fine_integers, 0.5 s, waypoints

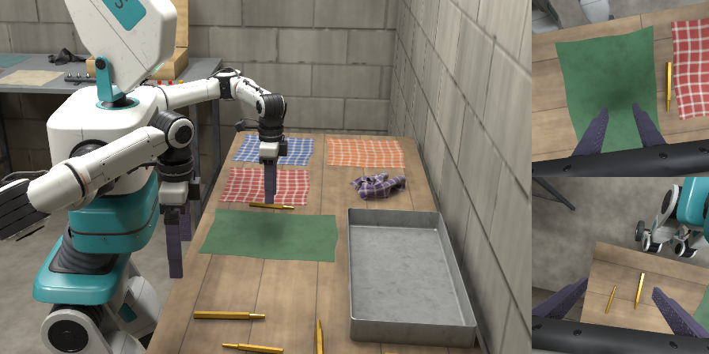R 255 -358 226, 0 0 -100, 0 100 0, 128. L 432 145 110, 0 0 -100, 11 99 0, 48. Base. Camera 432 -1441 876, -1 91 -41, 100 1 0
25550,-35829,22580,-6,31412,21,12800,43202,14478,11035,1795,31359,-71,4781,0,0,0

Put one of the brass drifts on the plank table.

25539,-35831,22577,-5,31415,-3,12800,42634,28296,9239,3237,31249,18,3393,-9,0,1
